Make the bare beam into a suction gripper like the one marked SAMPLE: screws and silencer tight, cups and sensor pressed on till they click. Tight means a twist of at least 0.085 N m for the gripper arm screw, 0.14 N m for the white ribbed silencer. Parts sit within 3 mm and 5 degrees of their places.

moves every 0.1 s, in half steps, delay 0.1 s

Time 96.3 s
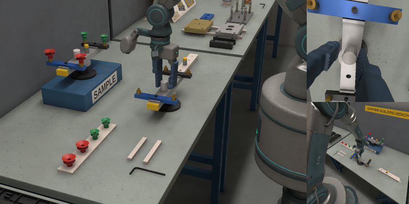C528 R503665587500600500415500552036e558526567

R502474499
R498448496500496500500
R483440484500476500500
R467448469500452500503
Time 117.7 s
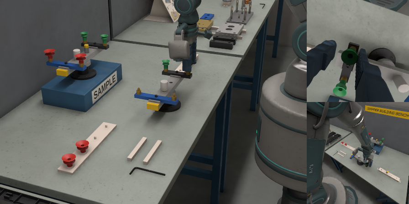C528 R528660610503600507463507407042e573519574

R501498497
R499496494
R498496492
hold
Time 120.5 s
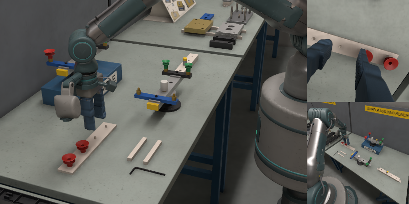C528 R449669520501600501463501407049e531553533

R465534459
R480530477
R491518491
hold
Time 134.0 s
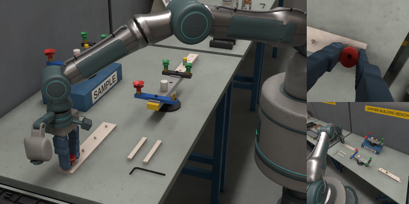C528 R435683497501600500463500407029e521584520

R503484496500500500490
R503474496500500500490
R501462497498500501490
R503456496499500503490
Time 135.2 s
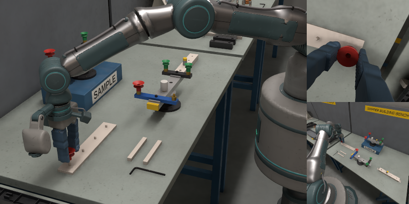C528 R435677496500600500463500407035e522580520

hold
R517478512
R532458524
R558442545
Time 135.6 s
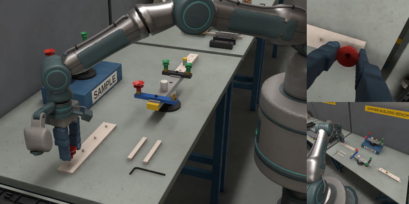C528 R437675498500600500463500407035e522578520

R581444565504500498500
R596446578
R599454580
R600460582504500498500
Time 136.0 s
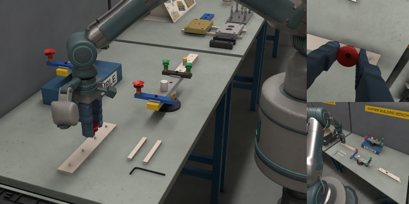C528 R454664512499600501463501407036e532553527

R604464585505500497500
R604466585505500496500
R604468585505500496500
R604472585
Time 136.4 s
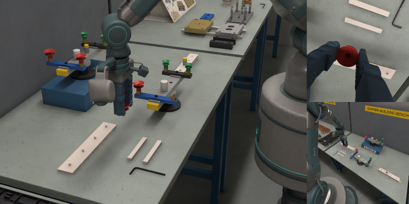C528 R475657529500600503463503407036e546534536

R604476585505502497500
R604482585
R600488582504500498500
R590494574
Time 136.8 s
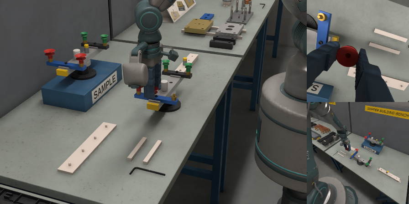C528 R497653546501600505463505407036e561521544

R575502563503500496500
R553514545
R534522528
R515514513
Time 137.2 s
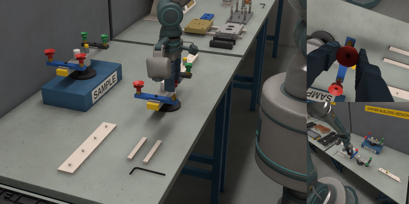C528 R511655558502600506463506407036e570517549

R506504504
hold
hold
hold
hold
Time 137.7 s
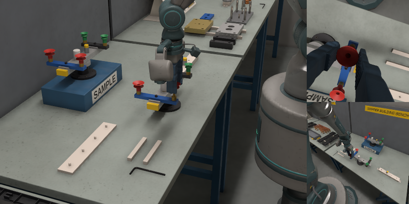C528 R512656559502600506463507407036e569517550

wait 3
R502508499
R502518499
R502522499
R502520499
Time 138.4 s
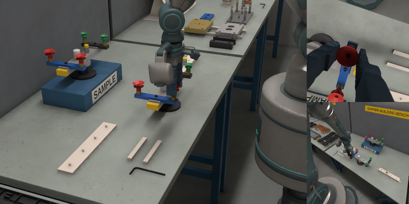C528 R512659559502600506463507407036e567518550

R503520501
R503520501
R503522501
R503520501
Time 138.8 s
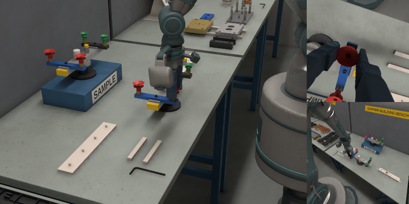C528 R512661559502600508463508407036e565519550

R502514499
R502506499
R502500499
R502494499
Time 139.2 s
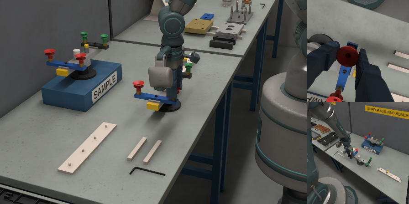C528 R512661559503600508463508407036e565519549

R502492499
hold
hold
R502492499496500502512
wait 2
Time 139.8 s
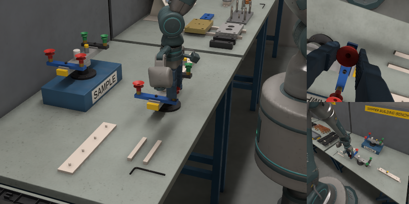C528 R512661559503600508463508407036e565519550

hold
hold
R504498503500500500500
R503498501
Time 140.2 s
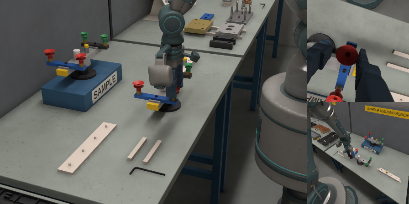C528 R512660558502600506463507407048e566518550

R500498496
R499496494
hold
hold
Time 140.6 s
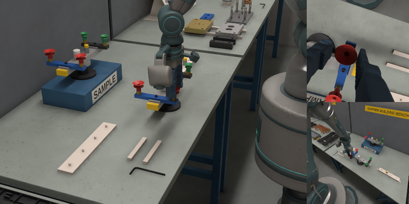C528 R511660558502600507463507407048e566519549

hold
R503474501
R504450507500500500496
R510442544498500501500
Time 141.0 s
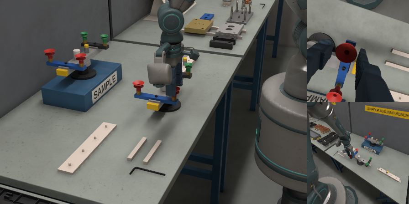C528 R511657558502600507463507407048e567518549

R517452585498500501492
R519470616498500501500
R520484624498500501495
R522494627
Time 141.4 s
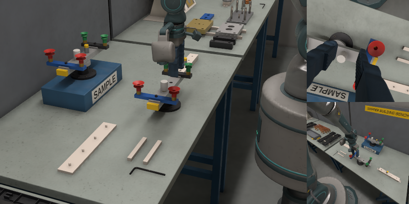C528 R514648576501600505463505407036e576514555

R522498627500500500496
R522504627
R522508627500500500497
R522510627
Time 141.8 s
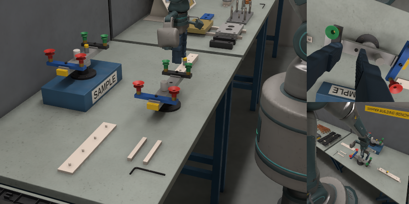C528 R519649603501600503463503407028e577516567

R521514625500500500500
R521518625
R521522625
R520526624500500500500
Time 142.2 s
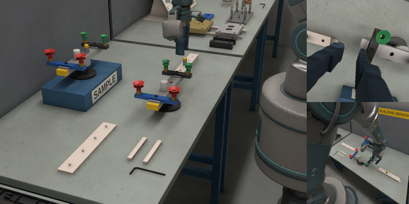C528 R523652630500600501463501407028e575521581

R520530622
R520536617500500500500
R520542608
R516548588
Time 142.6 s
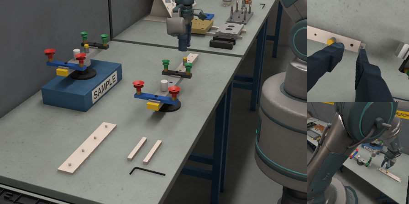C528 R527659655500600499463499407028e573531598

R511550568
R507548541
R503540521
R503522505
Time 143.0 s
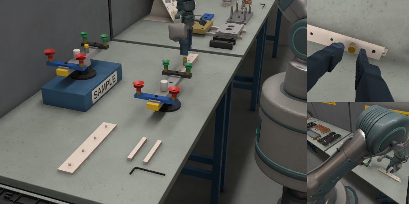C528 R529669668500600499463499407028e571541609

R502506499
hold
hold
hold
hold
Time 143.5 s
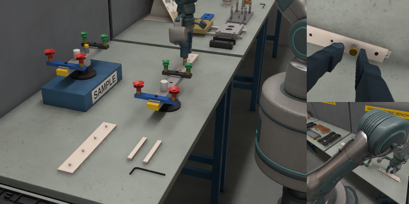C528 R529672669500600500463500407028e570543611

R500498496
hold
R500496496
hold
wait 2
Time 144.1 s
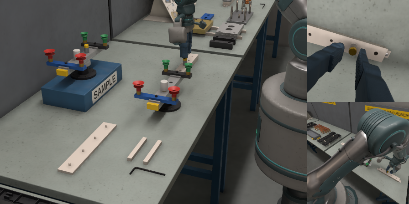C528 R529671669500600500463500407028e570543610

R501510497
R501524497
R500534496
R501532497
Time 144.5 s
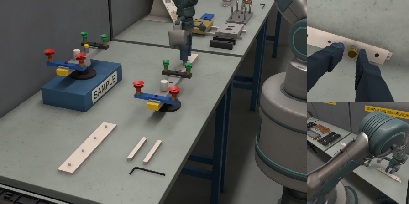C528 R529675669500600500463500407028e569545611

R501524497
R502516499500500500496
R503506501
R504500503
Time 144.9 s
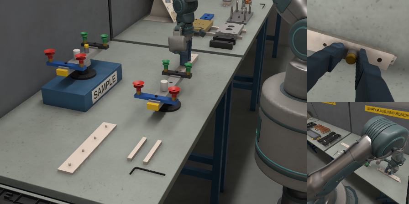C528 R529681669500600500463500407028e568548613

hold
hold
R501496497500500500476
hold
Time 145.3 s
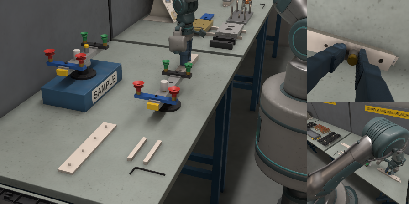C528 R529681669500600500463500407019e568549614

hold
hold
R501496497
R501486497
R501474497
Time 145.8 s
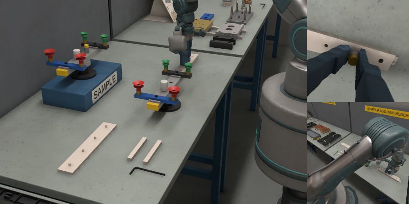C528 R529680669500600500463500407016e568549614

R501468497
R501470497
R501480497
hold
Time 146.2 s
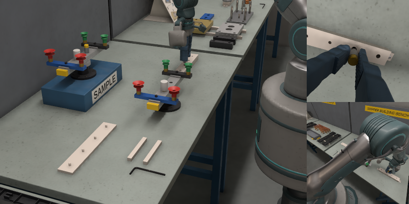C528 R529675669500600500463500407016e569546612

hold
hold
R498474487
R494450470
R488430439501500502500
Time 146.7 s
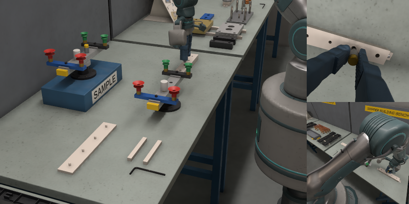C528 R529673668500600500463500407016e570544611

R482424413
R476424396
R474432388
R471442383496500500500
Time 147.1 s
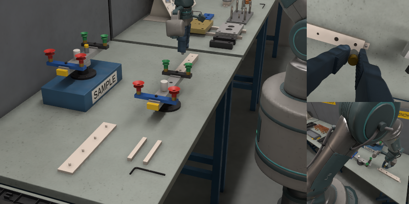C528 R525658652499600501463501407016e572531597

R472448378
R471460372
R470472370498500501500
R471496372
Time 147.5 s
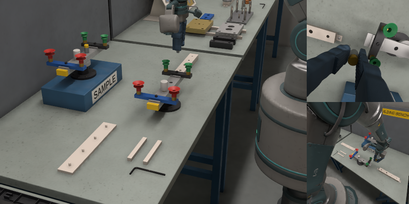C528 R519648627499600500463500407016e574521581

R473522382
R478550410496500502500
R486564440
R494562470
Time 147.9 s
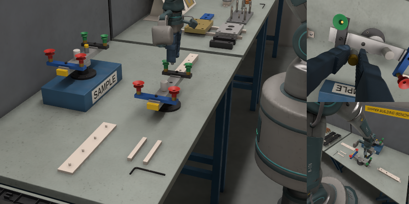C528 R513652604499600500463500407016e571519571

R498548487
R502526495
hold
R502496499
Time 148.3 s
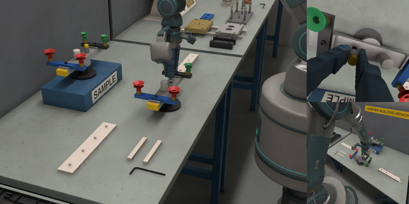C528 R512662600499600499463498407016e565523573

hold
hold
hold
R502498499
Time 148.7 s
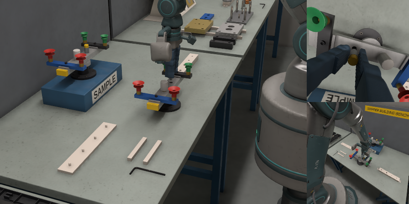C528 R512662600499600499463498407016e565523573

R503498501
hold
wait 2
R501506497
R503514496
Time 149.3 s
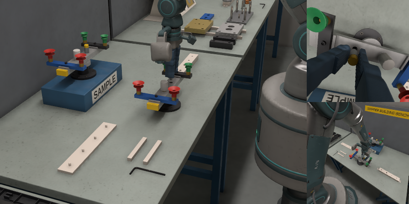C528 R512662600499600499463498407016e565523573

R503518496
R501518497
R502518499
R502516499
